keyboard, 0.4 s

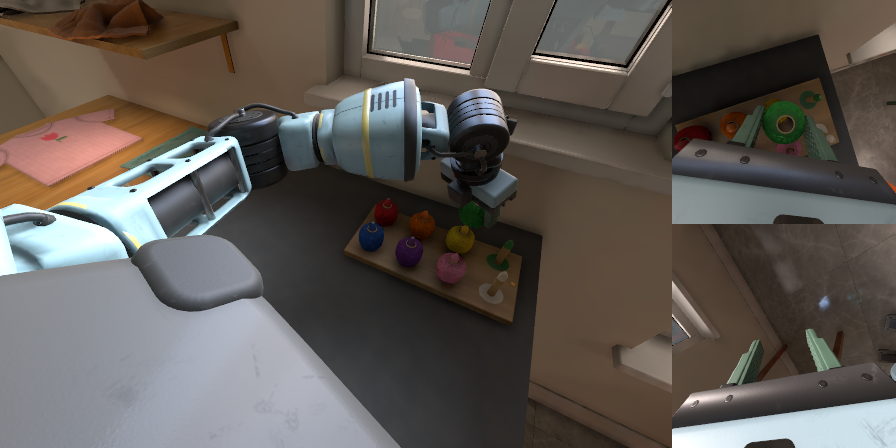R 393 608 -224, 34 87 34, -64 48 -60, 60. L 261 376 402, 38 90 21, 50 -1 -87, 53. Base. Head 46 46. Camera 1263, 0 72 70, 100 0 0

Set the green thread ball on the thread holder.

L> d51 s17 e5 x3
